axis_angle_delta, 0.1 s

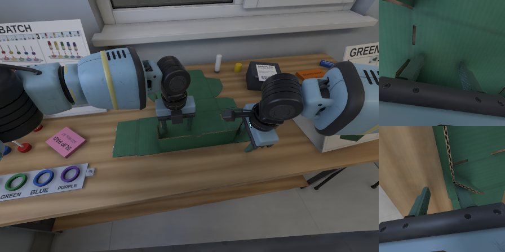R 474 -196 790, 16 1 -99, 98 9 16, 50. L 547 16 775, 1 0 -100, 9 -100 0, 70. Base. Camera 217 -5 1205, 62 -4 -79, -6 -100 0

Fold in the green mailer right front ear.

right position: 1.6 2.4 1.0; rotation: -0.06 1.00 0.00 4.0; gripper: 5.0
left position: 0.0 0.0 -1.0; rotation: 0.19 0.71 -0.67 0.2; gripper: 7.0
base: 0.0 0.0 0.0
